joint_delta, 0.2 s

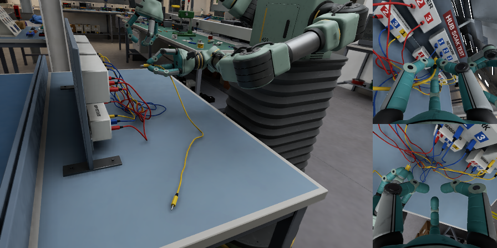R joints 121 24 -120 91 -99 80 -53, 587 -134 244, 28 -1 -96, 2 -100 2, 26, tips 0 -21 132, 18 11 133, -18 10 133. L joints 72 7 -101 111 30 -128 -38, 574 -60 188, 99 -7 -8, 8 -1 100, 4, tips 0 11 147, 9 -5 147, -7 -5 146. Torso joints 400. Base. Camera 830 703 384, -42 -78 -46, -90 44 8

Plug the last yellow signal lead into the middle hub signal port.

R500498500499500501501501t500499500i500500500m500500500 L500501500501500500500496t501486492i488510492m508508494 B498455500
